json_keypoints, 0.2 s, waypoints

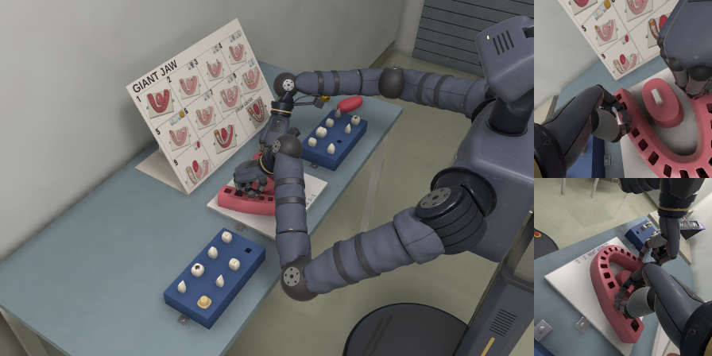R 582 -1 72, 0 0 -100, -27 96 0, 4, tips 16 34 124, 16 61 125, 6 44 69, -10 40 61, -21 39 55. L 580 149 73, 0 0 -100, -98 -19 0, 5, tips 15 -32 123, 16 -60 125, 7 -44 70, -9 -40 62, -20 -39 56. Base. Camera 15 943 1020, 40 -62 -68, -84 -55 1
{"right": {"points": [582.5, -0.7, 191.9, 585.4, -12.6, 71.9, 579.1, 10.1, 71.8], "thumb": [15.5, 34.0, 123.9], "index": [16.1, 61.4, 124.9], "middle": [6.0, 43.7, 69.3], "ring": [-9.6, 40.0, 61.5], "little": [-20.8, 39.3, 55.4]}, "left": {"points": [579.3, 148.7, 192.6, 567.5, 146.3, 72.6, 591.8, 151.0, 72.6], "thumb": [15.4, -32.2, 123.4], "index": [16.3, -60.0, 124.8], "middle": [6.5, -44.0, 69.9], "ring": [-9.3, -39.8, 61.7], "little": [-20.5, -39.1, 55.7]}, "base": [0.0, 0.0, 0.000]}

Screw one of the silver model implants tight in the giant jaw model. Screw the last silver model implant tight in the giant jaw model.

{"right": {"points": [582.8, -0.7, 192.8, 583.7, -11.1, 72.8, 581.2, 8.7, 72.7], "thumb": [16.5, 47.5, 119.2], "index": [17.9, 49.9, 120.8], "middle": [6.0, 43.7, 66.3], "ring": [-9.6, 40.0, 58.5], "little": [-20.7, 39.3, 53.4]}, "left": {"points": [578.7, 148.3, 192.4, 569.0, 147.7, 72.4, 589.0, 148.7, 72.4], "thumb": [16.2, -43.5, 120.0], "index": [18.0, -48.1, 120.9], "middle": [6.5, -44.0, 66.9], "ring": [-10.3, -39.8, 58.7], "little": [-19.9, -38.9, 54.5]}}
